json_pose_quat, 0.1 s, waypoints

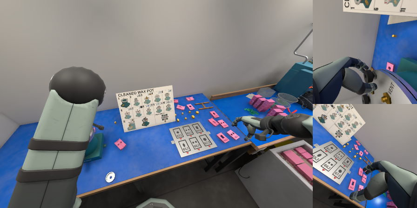R 443 -364 1077, 0 -1 -100, 98 17 0, 65, tips 13 1 105, 20 78 106, 6 78 106, -8 34 56. L 480 447 1005, -9 53 -84, -97 -24 -5, 41, tips 13 -12 105, 20 -66 105, 6 -66 105, -9 -35 51. Base. Camera 137 5 1501, 74 6 -67, 8 -100 0
{"right": {"position": [0.443, -0.364, 1.077], "rotation": [0.005, 0.643, 0.766, -0.004], "gripper": 0.065, "thumb": [0.013, 0.001, 0.105], "index": [0.020, 0.078, 0.106], "middle": [0.006, 0.078, 0.106], "ring": [-0.008, 0.034, 0.056]}, "left": {"position": [0.480, 0.447, 1.005], "rotation": [0.191, -0.760, 0.585, 0.208], "gripper": 0.041, "thumb": [0.013, -0.012, 0.105], "index": [0.020, -0.066, 0.105], "middle": [0.006, -0.066, 0.105], "ring": [-0.009, -0.035, 0.051]}, "base": [0.000, 0.000, 0.000]}

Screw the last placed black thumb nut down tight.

{"right": {"thumb": [0.013, 0.001, 0.104], "middle": [0.005, 0.078, 0.106], "ring": [-0.008, 0.034, 0.055]}, "left": {"rotation": [0.169, -0.768, 0.590, 0.184], "gripper": 0.042, "index": [0.020, -0.067, 0.105], "middle": [0.006, -0.067, 0.105], "ring": [-0.009, -0.034, 0.055]}, "base": [0.000, 0.000, 0.001]}
